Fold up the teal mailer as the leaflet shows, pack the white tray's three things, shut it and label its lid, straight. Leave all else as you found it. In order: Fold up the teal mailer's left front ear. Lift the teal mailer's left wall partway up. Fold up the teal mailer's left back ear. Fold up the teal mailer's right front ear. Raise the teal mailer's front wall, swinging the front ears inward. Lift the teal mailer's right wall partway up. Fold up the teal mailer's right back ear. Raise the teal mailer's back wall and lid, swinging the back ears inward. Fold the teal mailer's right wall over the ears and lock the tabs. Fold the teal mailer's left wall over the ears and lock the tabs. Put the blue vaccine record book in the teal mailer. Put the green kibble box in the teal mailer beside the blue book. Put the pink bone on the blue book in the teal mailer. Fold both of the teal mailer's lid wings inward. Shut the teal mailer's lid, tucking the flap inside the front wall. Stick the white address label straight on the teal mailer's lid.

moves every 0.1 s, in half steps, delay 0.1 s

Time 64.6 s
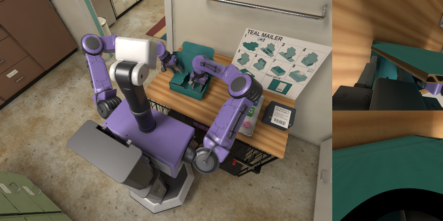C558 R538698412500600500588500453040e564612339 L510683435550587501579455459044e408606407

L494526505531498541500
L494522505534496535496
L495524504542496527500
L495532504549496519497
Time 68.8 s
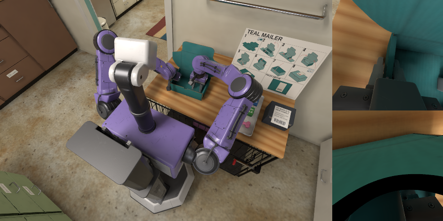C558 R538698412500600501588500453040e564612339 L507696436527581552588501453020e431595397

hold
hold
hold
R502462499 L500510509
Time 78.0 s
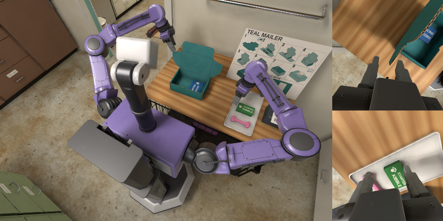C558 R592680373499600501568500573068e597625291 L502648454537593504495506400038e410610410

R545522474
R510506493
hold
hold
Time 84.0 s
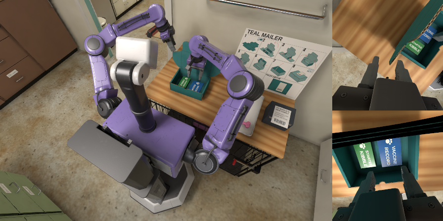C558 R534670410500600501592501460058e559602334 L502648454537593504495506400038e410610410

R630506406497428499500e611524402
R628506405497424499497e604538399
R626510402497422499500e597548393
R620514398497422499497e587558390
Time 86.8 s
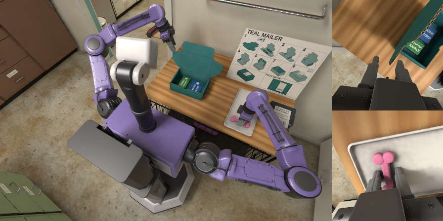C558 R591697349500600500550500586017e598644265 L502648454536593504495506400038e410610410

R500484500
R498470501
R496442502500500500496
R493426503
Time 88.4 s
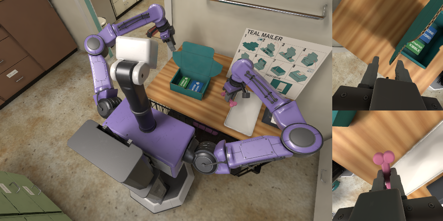C558 R571673375500600499595500532015e594617291 L502648454536593504495506400038e410609410

R385486622503600501500e408430627
R385496620503598501500e398448625
R384500618503590501500e392466621
R389516615503560501500e399494617
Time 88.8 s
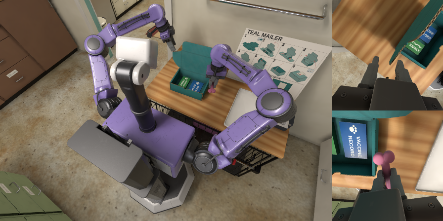C558 R552671396500600499596499472015e578604315 L502648454536593504495506400038e410609410

R400542606503530501500e413520610
R434588576e451544588
R471622545e483552561
R495616518e504544536
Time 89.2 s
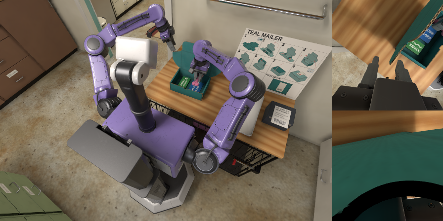C558 R536680414500600499589499454015e562605335 L502648454537593504495506400038e410609410

R502582504e508530521
R502542499
R499520498
R500508500
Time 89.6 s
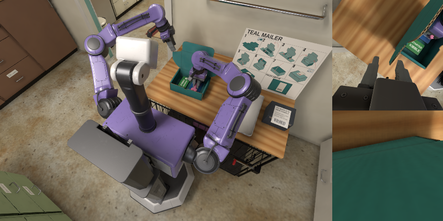C558 R536694415500600500589500454015e563612340 L502648454536593504495506400038e410609410

R500504500500500500514
hold
R500494500
R500478500
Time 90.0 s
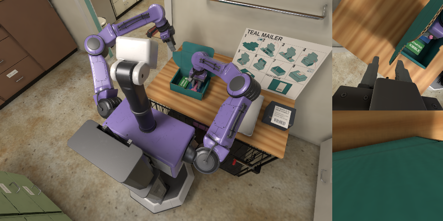C558 R536695415500600500589500454029e563612340 L502648454536593504495506400038e410609410

R500454500
R498418496
R502386490502498499503e498460468
R517372481511486499500e521456443
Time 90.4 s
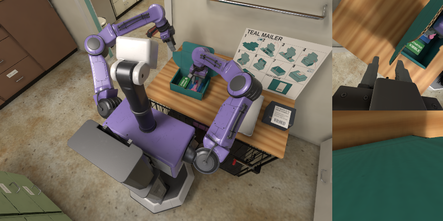C558 R536685415500600500589500454032e562609338 L502648454536593504495506400038e410609410

R543378470522470500500
R576406459537450502500
R601430451548434503503e626518355
R616450446556424502500e641562341
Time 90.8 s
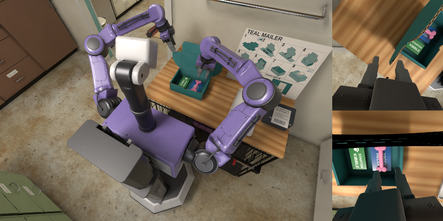C558 R545665409498599516596506474035e570602324 L502648454537593504495506400038e410609410

R620454449561420502500
R621458475561420502500
R617462508559420503503
R601474558558422501500
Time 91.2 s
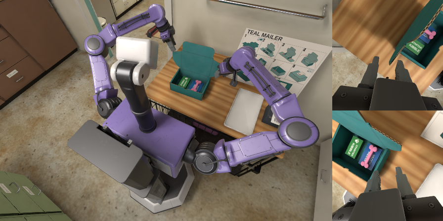C558 R566657402481587546596507525038e592616297 L502648453537593504495506400038e410609410

R576482590556426502500
R544492579542450500500
hold
R501498511506494499500
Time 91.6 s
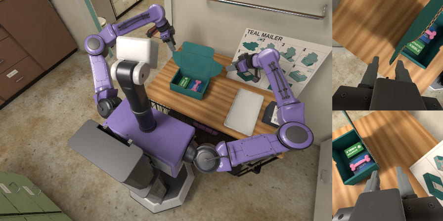C558 R579654414459570558579495561038e598629298 L502648454536593504495506400038e410609410

R497496499 L501498497
R498500501 L500500500
hold
hold
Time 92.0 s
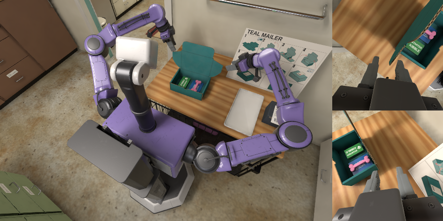C558 R579654414459570559578494562038e598630299 L502648454536593504495506400038e411609410

Re504498500 L499500498e495492503
Re504490498 Le493484503
Re505480497 L500502500e491474504
Re505474496 Le492472506
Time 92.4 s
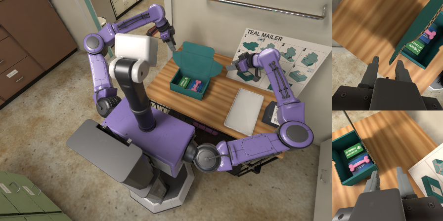C558 R579653414459570559578494562038e598629299 L502648454537593504495506400038e410608410

Re505472496 Le490470507
Re505472496 Le490470507
Re505474496 L500500500e492472506
Re504476498 L500498500e494474505
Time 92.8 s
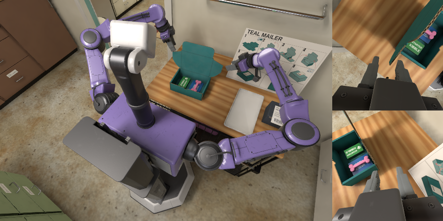C558 R579653414459570559578494562038e599624299 L502648454536593504495506400038e409603411

R500500500 Le495480503
R500498500
hold
hold
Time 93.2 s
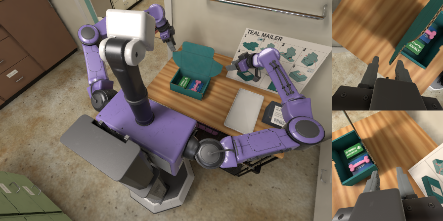C558 R579654414459570559578494562038e600621298 L502648454536593504495506400038e408599412

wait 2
R470528508504500498500 L506522488505502497500
R445554515507500497500 L513546481508502494500
R434570519 L516566479
R445556515504500498497 L515562481503500496497
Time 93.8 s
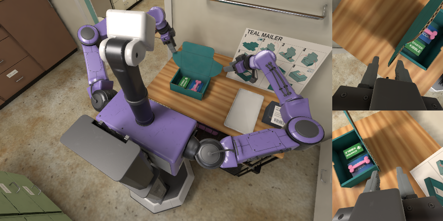C558 R574658415460569560578492562038e600622299 L503651452538592506494509401038e407600412

R451538490502500499500 L504546467500500500497
R451522463500504500489 L494526450498496501489
R460506459495526504500 L492508451492474502500
R467498474489552510476 L497500466486448502476e506470484
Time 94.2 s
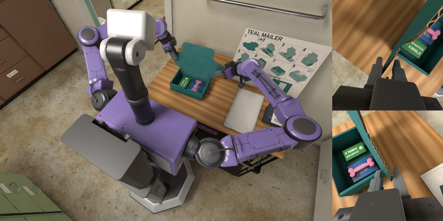C558 R565666415461569561578490561024e600622299 L504660447539592507494509401024e405601412

R474500488491568509500 L506498480487432502500e517458481
R477502493496572506500 L507500483495428498500e521452474
R473502491504568503500 L508500480500430496500
R472502492505568502500e475452532 L509500478503432492500
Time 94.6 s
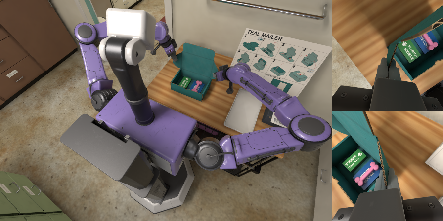C558 R560666411480570569595497531006e597612296 L504661442534593514529503404006e407594409

R471504496507568501500e482482551 L510500480503432492500
R471504499509570500500e481492571 L512502479505430491500
R468506502513572500500e465482592 L513504476506428488500
R468508502518572500500 L513504476511428486500
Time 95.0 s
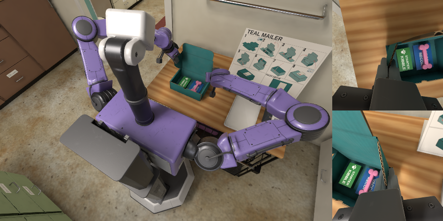C558 R555667410511567574599497488006e594606303 L506661438529591529567503425006e413584401

R470512501523560498500 L508508476515440481500
R476516496531544494500 L504510476524456480500e567444408
R483522493534522488500 L498516477532476478500e553456412
R489526487537508484500 L491520476537492480500e548466419
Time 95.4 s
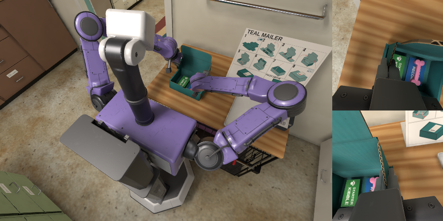C558 R550668410540556573587500451006e584600320 L507663434524585547590500456006e426572386

R494528487534496479500 L487524477538504482500e535480443
R497526488528490480500 L487522482533510486500e521494474
R499520494518492487500 L494514487522510491500
R499512498506496495500
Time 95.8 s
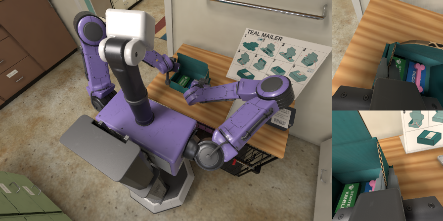C558 R548672407546532583587502451006e581604328 L505666430532569565590499457006e433568375

hold
hold
R497506504495500498500 L499506503496500497500e489504519
R495504504493500495500 L495510504496500495500e480510532
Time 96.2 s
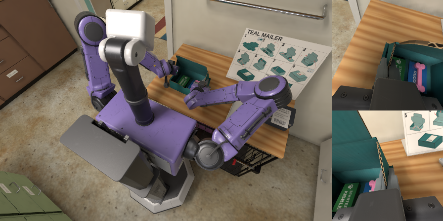C558 R548672407545528585588501452006e582606329 L505667429535565568589499455006e433568375

L495512504496500495500
L497506504498500496516
L499498498e493502508
R501504502 L497492493e484502508
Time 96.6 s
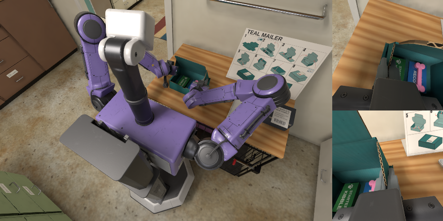C558 R547672407546529584588498452006e580605330 L504669429537566566589496455018e430570380

L487474473e454498502
L473452458501502502500e419498497
L458436467502510508500e378510505
L453432494502524519500e353534526
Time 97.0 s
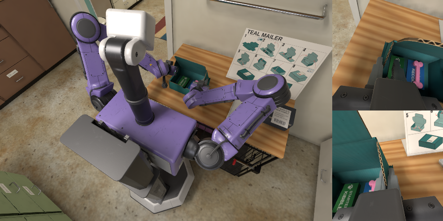C558 R547673408546529584588498453006e580605330 L502665426537565566589496455022e423569381

L466440525505546533500e353568559
L484446545507564548500e375594582
L499448558510578557500e410610594
L504444564512586565500e449610593
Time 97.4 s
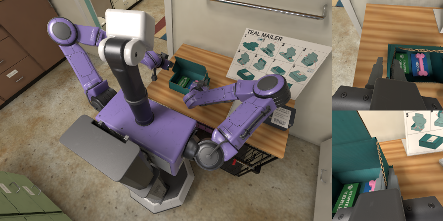C558 R547673407546529584588499453006e581605330 L496654427540570559575512435022e398579389

L510442566511594570500e492584579
L525440557511600574500e543536557
L545442538512604576514e587494538
R503504501499500498500 L567454501514604575500e618470523
